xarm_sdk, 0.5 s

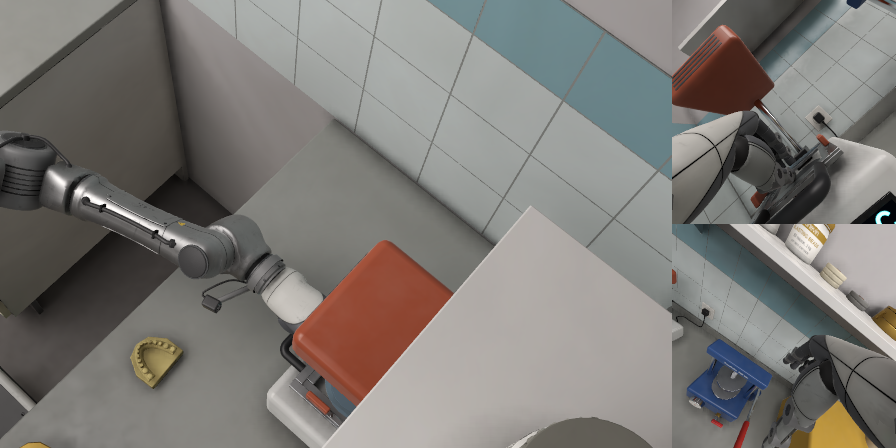R 548 35 582, 0 0 -100, 100 0 0, 104, tips 9 -10 133, 25 112 135, 7 113 135, -11 113 131. L 620 617 143, 78 7 -63, -63 11 -77, 2, tips 16 -38 135, 25 -57 136, 6 -56 136, -11 -52 131. Camera 758 298 1389, -20 35 -91, 75 65 8
right.set_servo_cartesian([547.5, 34.6, 582.2, -179.8, 0.1, 90.0])
right.set_gripper_position(850)
right.move_thumb(8.8, -9.9, 133.1)
right.move_index(24.9, 112.2, 134.9)
right.move_middle(6.5, 112.7, 135.3)
right.move_ring(-11.4, 113.1, 131.4)
left.set_servo_cartesian([619.9, 616.7, 142.6, -129.1, 7.1, -90.9])
left.set_gripper_position(20)
left.move_thumb(16.4, -38.2, 135.1)
left.move_index(24.7, -57.3, 135.7)
left.move_middle(6.2, -56.5, 135.7)
left.move_ring(-11.3, -51.9, 131.4)

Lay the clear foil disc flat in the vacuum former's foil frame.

right.set_servo_cartesian([547.6, 34.3, 582.2, -179.9, 0.1, 90.0])
left.set_servo_cartesian([620.1, 616.8, 142.5, -129.3, 7.1, -91.0])
left.set_gripper_position(105)
left.move_thumb(15.3, -33.4, 134.7)
left.move_index(24.2, -64.7, 135.5)
left.move_middle(6.2, -63.4, 135.4)
left.move_ring(-11.0, -59.8, 131.3)
